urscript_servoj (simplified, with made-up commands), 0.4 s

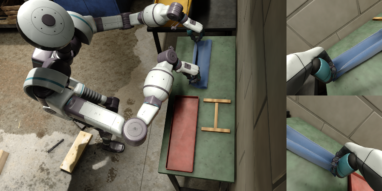R joints 104 19 -86 102 -142 88 -96, 742 110 871, 1 -1 -100, 100 -4 1, 0, tips 24 53 151, 32 70 155, 6 65 152. L joints 52 47 -9 107 42 -81 17, 744 413 874, 1 0 -100, -100 3 -1, 0, tips 20 -54 150, 25 -70 154, 5 -66 152. Torso joints 409. Base. Camera 873 -739 2190, -26 46 -85, 96 17 -21
right: servoj([1.8165, 0.3384, -1.5051, 1.7761, -2.4754, 1.5352, -1.6720])
right: rq_move(255)
right: set_thumb([0.024, 0.053, 0.151])
right: set_index([0.032, 0.070, 0.155])
right: set_middle([0.006, 0.065, 0.152])
left: servoj([0.9105, 0.8124, -0.1612, 1.8692, 0.7384, -1.4127, 0.3046])
left: rq_move(255)
left: set_thumb([0.020, -0.054, 0.150])
left: set_index([0.025, -0.070, 0.154])
left: set_middle([0.005, -0.066, 0.152])
set_torso([0.409])
set_base([0.000, 0.000, 0.0000])

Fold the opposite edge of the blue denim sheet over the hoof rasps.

right: servoj([1.8452, 0.3279, -1.5129, 1.7150, -2.5293, 1.4860, -1.6933])
right: set_thumb([0.026, 0.082, 0.137])
right: set_index([0.029, 0.047, 0.144])
right: set_middle([0.006, 0.059, 0.149])
left: servoj([0.9804, 0.7737, -0.1832, 1.8056, 0.7014, -1.3500, 0.2774])
left: set_thumb([0.025, -0.079, 0.138])
left: set_index([0.028, -0.047, 0.144])
left: set_middle([0.007, -0.060, 0.149])
set_base([0.000, 0.000, -0.0001])
